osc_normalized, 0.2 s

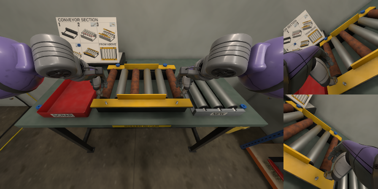R 486 -174 159, 0 -1 -100, 100 -3 0, 36, tips 15 21 124, 24 72 125, 6 72 125, -10 40 66. L 484 173 159, 0 1 -100, -100 -3 0, 36, tips 15 -21 124, 23 -72 125, 6 -73 126, -10 -40 66. Base. Head 0 47. Camera 184 0 450, 68 0 -73, 0 -100 0

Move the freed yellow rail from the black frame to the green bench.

[-0.012, 0.294, 0.012, -0.002, -0.002, 0.024, 0.26, 0.000, 0.000, 0.000, 0.000, 0.000, 0.000, 0.000, 0.000, 0.000, 0.000, 0.000, 0.000, -0.011, -0.295, 0.006, -0.001, 0.001, -0.017, 0.24, 0.000, 0.000, 0.000, 0.000, 0.000, 0.000, 0.000, 0.000, 0.000, 0.000, 0.000, 0.000, 0.000, 0.000, 0.000, 0.000, 0.000]
